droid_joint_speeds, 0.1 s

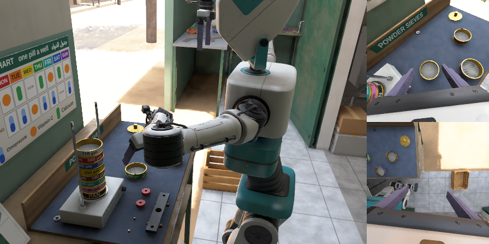R joints 166 52 -138 81 126 -115 17, 373 -415 1279, 0 0 -100, 0 -100 0, 128. L joints 107 64 -117 136 59 -52 53, 443 172 964, 50 -28 -82, -50 -87 0, 92. Torso joints 386. Base. Camera -41 1078 1596, 29 -86 -43, -94 -33 3

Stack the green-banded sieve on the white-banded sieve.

[0.00, 0.00, 0.00, 0.00, 0.00, 0.00, 0.00, 0.00, -0.31, -0.14, -0.06, -0.12, -0.39, 0.12, 0.15, 0.28, 0.000, 0.000, 0.000, 0.00]
